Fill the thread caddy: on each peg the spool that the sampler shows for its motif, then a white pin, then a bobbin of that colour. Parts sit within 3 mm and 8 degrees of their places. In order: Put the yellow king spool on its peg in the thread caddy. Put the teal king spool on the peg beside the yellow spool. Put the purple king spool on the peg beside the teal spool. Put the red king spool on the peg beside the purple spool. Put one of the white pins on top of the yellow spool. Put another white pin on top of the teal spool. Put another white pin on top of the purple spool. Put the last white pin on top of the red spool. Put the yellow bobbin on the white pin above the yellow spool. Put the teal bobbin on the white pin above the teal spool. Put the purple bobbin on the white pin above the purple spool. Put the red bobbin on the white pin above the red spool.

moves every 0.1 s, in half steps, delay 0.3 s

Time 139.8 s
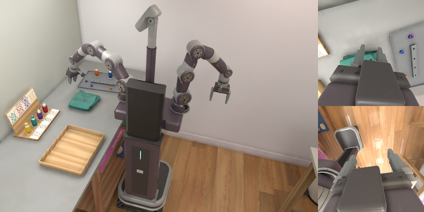C539 R616763600500600499597500477094e562665590 L347797687475595516561503579037e407701645

L531520602502516499500
L530528600501514497500
L529540596501512497500
L525556584502512499500
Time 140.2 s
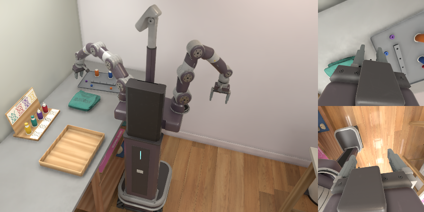C539 R616763600499600499597500477094e562665590 L354800709478596519570502572037e410708656

L520566566503510501500
L511562542503506501500
L506550519
L501526506
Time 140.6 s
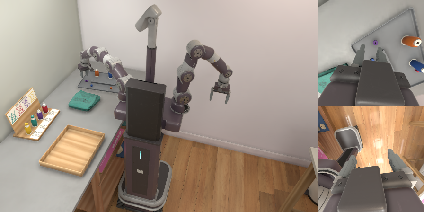C539 R616763600499600499597500477094e562665590 L359810728482596520576501565037e411724668

L500508500
hold
hold
hold
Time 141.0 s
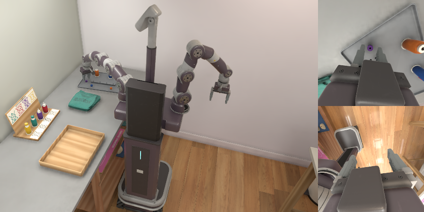C539 R616763600500600499597500477094e562665590 L360819733482596522577500564037e411736671

hold
L500496496
hold
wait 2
L502506499
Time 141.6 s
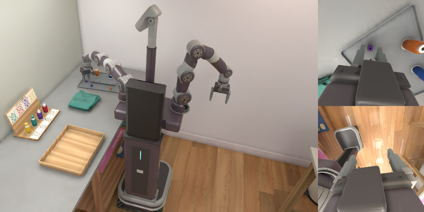C539 R616763600500600499597500477094e562665590 L360819733482596522577500564037e411736671

L502514499
L501518497
L501520497
L502518499
